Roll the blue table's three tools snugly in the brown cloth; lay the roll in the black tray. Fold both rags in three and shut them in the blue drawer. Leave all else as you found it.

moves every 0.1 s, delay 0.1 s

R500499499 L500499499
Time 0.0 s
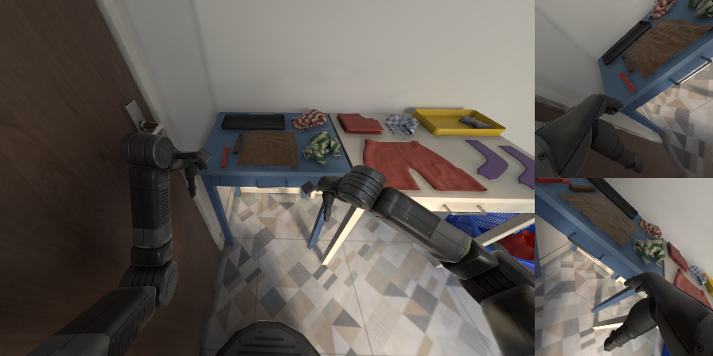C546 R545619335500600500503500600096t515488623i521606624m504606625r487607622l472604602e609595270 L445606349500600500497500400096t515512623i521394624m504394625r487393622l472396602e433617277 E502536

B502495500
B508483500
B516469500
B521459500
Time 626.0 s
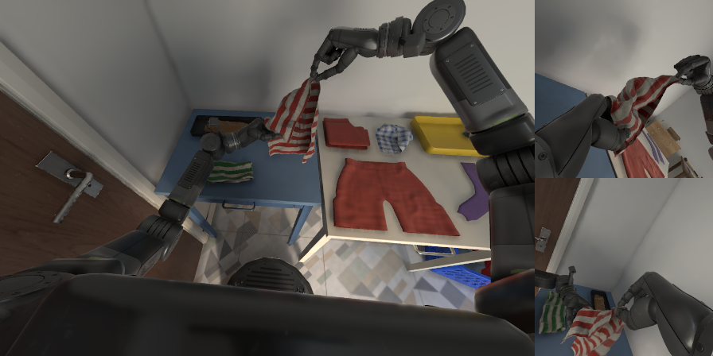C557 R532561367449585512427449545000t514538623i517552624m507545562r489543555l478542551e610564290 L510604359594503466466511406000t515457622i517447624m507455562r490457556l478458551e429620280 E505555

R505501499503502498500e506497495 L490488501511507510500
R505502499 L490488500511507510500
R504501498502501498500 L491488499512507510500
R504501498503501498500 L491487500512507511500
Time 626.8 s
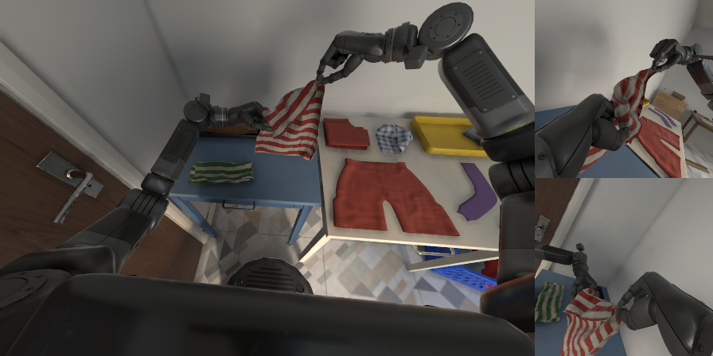C557 R536563366453586520426450544000t514538623i517552624m507545562r489543555l478542551e613564287 L503597359580541456443525421000t515457622i517447624m507455562r490457556l478458551e421608293 E505555

R504502499502501498500 L492489499511507510500
R503501499502501499500 L495493499
L498495499503502502500
L499499499
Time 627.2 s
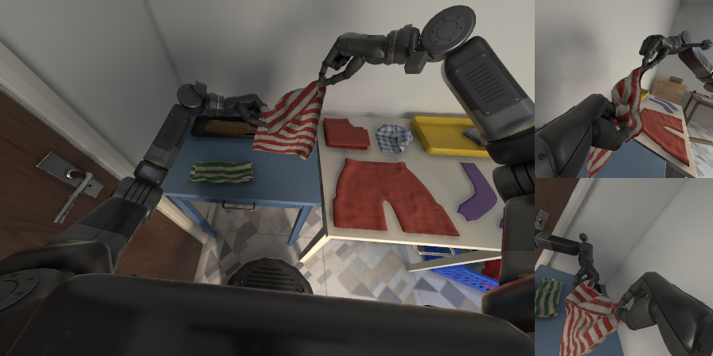C557 R538564367455586523426450544000t514538623i517552624m507545562r489543555l478542551e615564285 L500594359571555456435528429000t514456622i517447624m507455562r490457556l478458551e419602298 E505555

R499498498
hold
hold
hold
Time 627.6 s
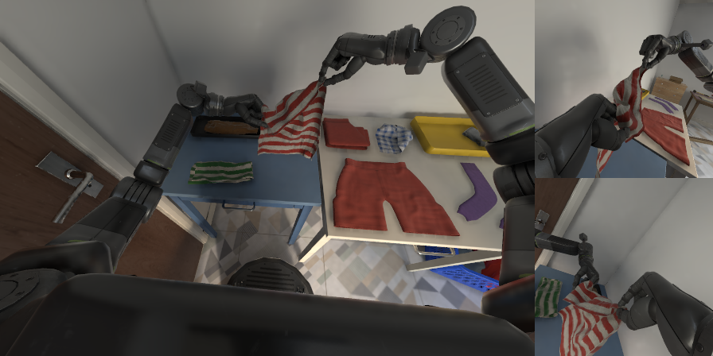C557 R538564366455586523426450544000t514538623i517552624m507545562r489543555l478542551e615564285 L500594359571555456435528429000t514456622i517447624m507455562r490457556l478458551e419602298 E505555

hold
hold
hold
hold
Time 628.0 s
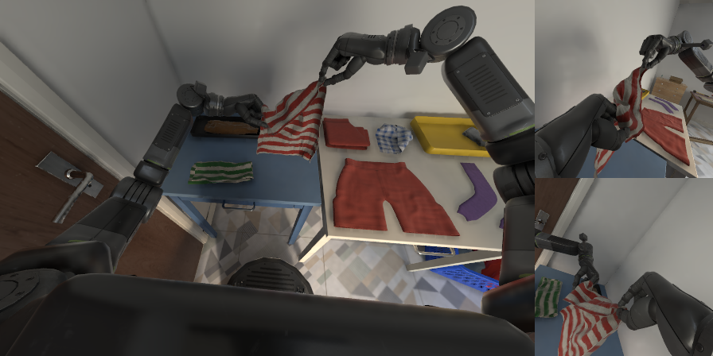C557 R538564366455586523426450544000t514538623i517552624m507545562r489543555l478542551e615564285 L500594359571555456435528429000t514456622i517447624m507455562r490457556l478458551e419602298 E505555

hold
hold
hold
hold
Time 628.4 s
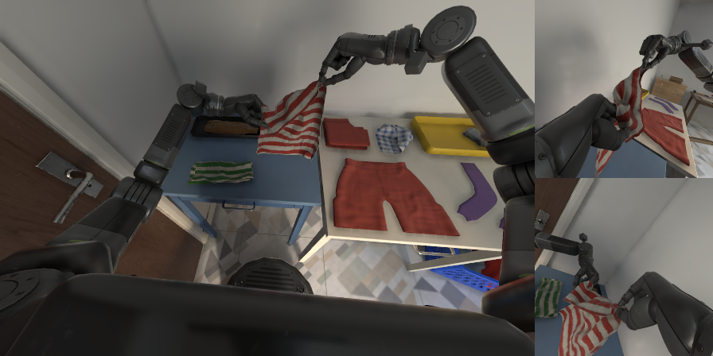C557 R538564366455586523426450544000t514538623i517552624m507545562r489543555l478542551e615564285 L500594359571555456435528429000t514456622i517447624m507455562r490457556l478458551e419602298 E505555

hold
hold
hold
hold
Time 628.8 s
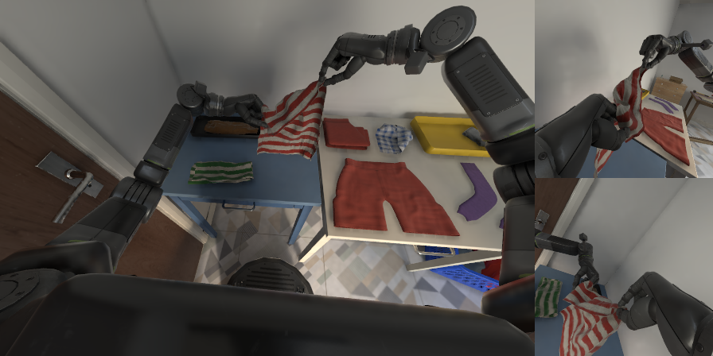C557 R538564366455586523426450544000t514538623i517552624m507545562r489543555l478542551e615564285 L500594359571555456435528429000t514456622i517447624m507455562r490457556l478458551e419602298 E505555

hold
hold
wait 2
L500499499e505502500
Le515509499
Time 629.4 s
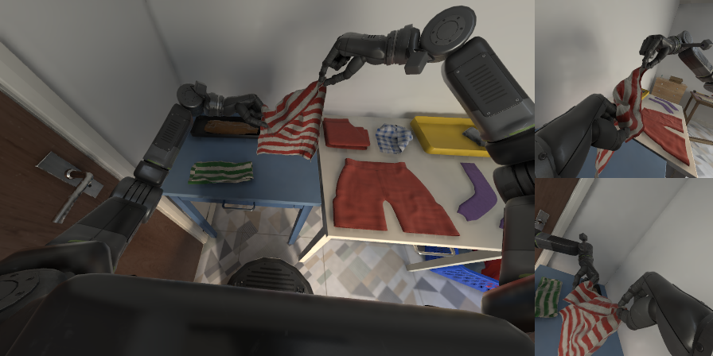C557 R538564366455586523426450544000t514538623i517552624m507545562r489543555l478542551e615564285 L500594359571555456435528429000t514456622i517447624m507455562r490457556l478458551e419602298 E505555

Le525514498
Le530515497
Le532512498
Le533510498
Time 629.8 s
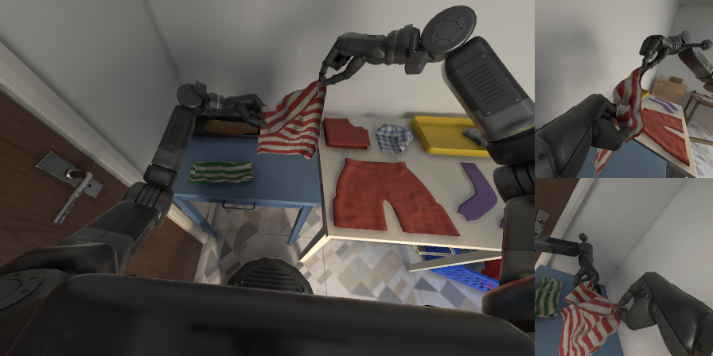C557 R538564366455586523426450544000t514538623i517552624m507545562r489543555l478542551e615564285 L500594359571555456435528429000t514456622i517447624m507455562r490457556l478458551e427606297 E505555

Le533508499
Le526505500
hold
hold
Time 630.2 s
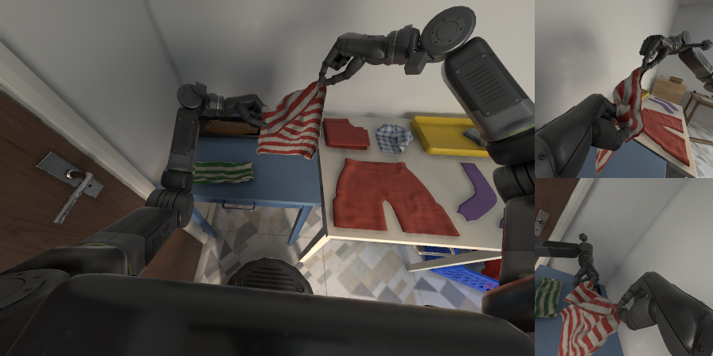C557 R538564366455586523426450544000t514538623i517552624m507545562r489543555l478542551e615564285 L500595359571555456435528429000t514456622i517447624m507455562r490457556l478458551e439610296 E505555

hold
hold
R501500499501500499500 L499493501506501503500e493494505
R503501499 L499488503511501506500e485489509
R504502499502500498500 L498484504515501507500e481486511
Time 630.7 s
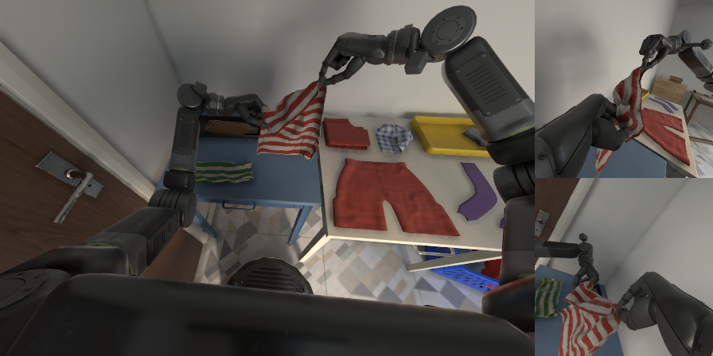C557 R538564366455586523425450544000t514538623i517552624m507545562r489543555l478542551e615564285 L500594360571556457434528430000t514456622i517447624m507455562r490457556l478458551e439609296 E505555

R503502499502500498500 L498485504515501507500e486487510
R503502499502501498500 L497485504515502507500
R504502499502501498500 L498485504514502507500
R504502498502500498500 L498485504514501507500
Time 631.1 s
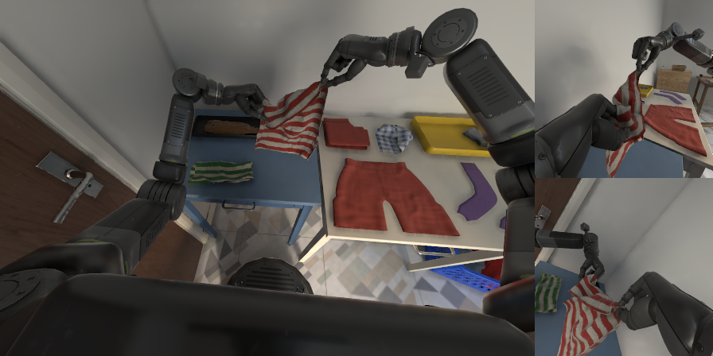C557 R540565367458587525424451543000t514538623i517552624m507545562r489543555l478542551e616564284 L499589362563571468430535438000t514456622i517447624m507455562r490457556l478458551e433604300 E505555

R504502498502500498500 L499486504514501507500
R503502498502500498500 L498485504515501507500
R503501499 L498485503515502507500
R503501499502500499500 L498486503515502507500
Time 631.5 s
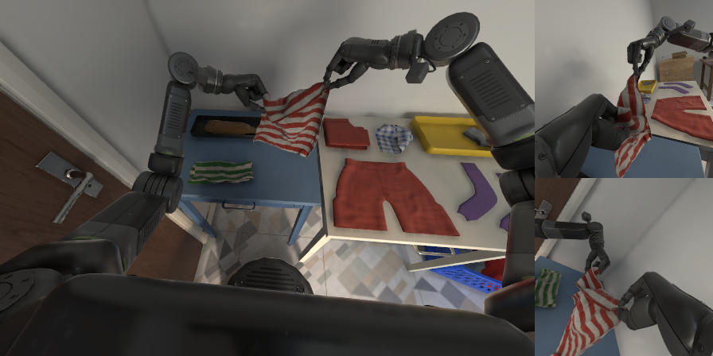C557 R542567366460587528423451542000t514538623i517552624m507545562r489543555l478542551e617564283 L498584365556581482425539446000t514456622i517447624m507455562r490457556l478458551e432600303 E505555

R504501499502500498500 L499486503514502507500
R503502498502500498500 L499486504514501507500
R503502499502500498500 L498486503514501507500
R504502499502501498500 L498486503515501507500
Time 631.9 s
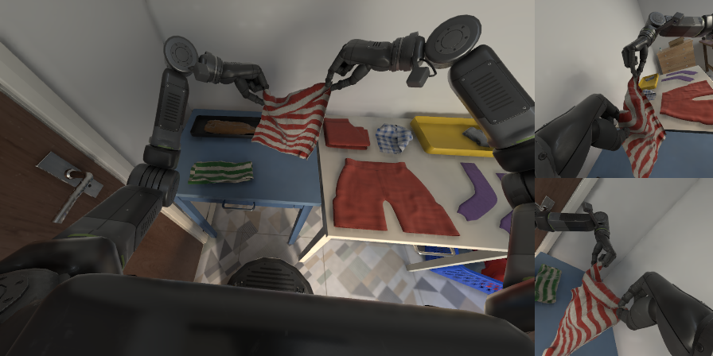C557 R543568366462587530422452541000t514538623i517552624m507545562r489543555l478542551e617565282 L498579367547588497420541456000t514456622i517447624m507455562r490457556l478458551e431596306 E505555

R504502499502501498500 L498487503515502507500
R503502498502500498500 L499487504515502507500
R503502498 L498487504514501506500
R502500499501500499500 L499491502509501504500
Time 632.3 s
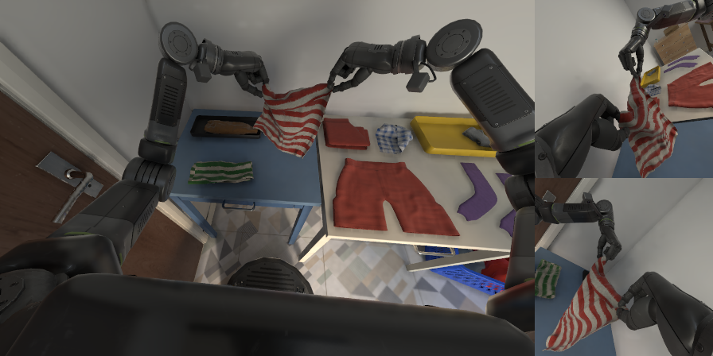C557 R545569367464588532421453540000t514538623i517552624m507545562r489543555l478542551e618565281 L497575369538591515415541466000t514456622i517447624m507455562r490457556l478458551e429593307 E505555

hold
L499499499
hold
hold
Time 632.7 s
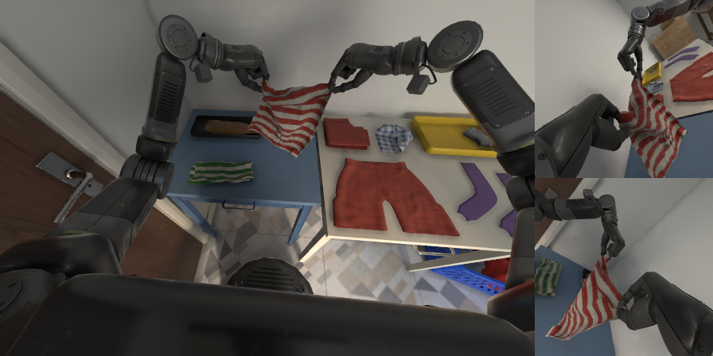C557 R546570367465588533421453540000t514538623i517552624m507545562r489543555l478542551e619565280 L497573370535591522414540470000t514456622i517447624m507455562r490457556l478458551e429591308 E505555

hold
hold
hold
hold
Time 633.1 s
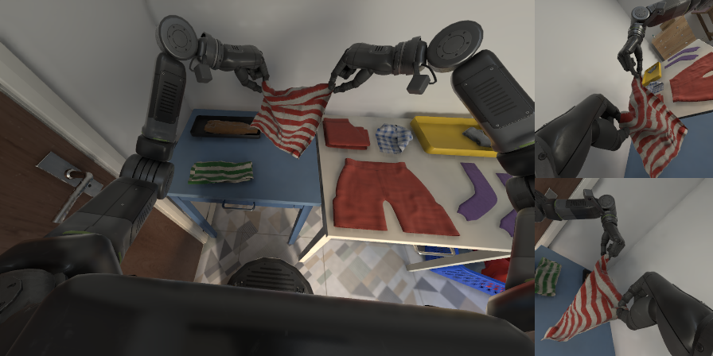C557 R546569367465588533421453540000t514538623i517552624m507545562r489543555l478542551e619565280 L497573370535591522414541470000t514456622i517447624m507455562r490457556l478458551e429592308 E505555

hold
hold
hold
hold
